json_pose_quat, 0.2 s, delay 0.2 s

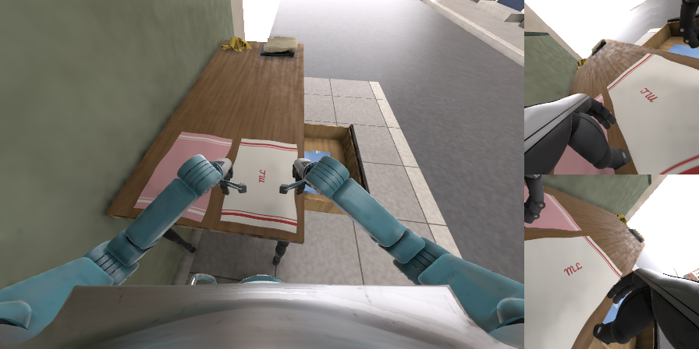R 438 -119 902, 1 0 -100, 100 0 1, 50, tips 15 14 124, 21 79 126, 4 80 126. L 438 115 902, 0 0 -100, -100 0 0, 50, tips 15 -14 124, 21 -79 126, 4 -80 125. Base. Head 0 55. Camera 125 0 1400, 57 0 -82, 0 -100 0
{"right": {"position": [0.438, -0.119, 0.902], "rotation": [0.003, 0.708, 0.706, 0.005], "gripper": 0.050, "thumb": [0.015, 0.014, 0.124], "index": [0.021, 0.079, 0.126], "middle": [0.004, 0.080, 0.126]}, "left": {"position": [0.438, 0.115, 0.902], "rotation": [0.000, 0.707, -0.707, 0.001], "gripper": 0.050, "thumb": [0.015, -0.014, 0.124], "index": [0.021, -0.079, 0.126], "middle": [0.004, -0.080, 0.125]}, "base": [0.000, 0.000, 0.000], "head": [-0.001, 0.960]}

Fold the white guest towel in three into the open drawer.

{"right": {"position": [0.438, -0.120, 0.902], "index": [0.021, 0.079, 0.125]}, "base": [0.007, 0.048, -0.062]}
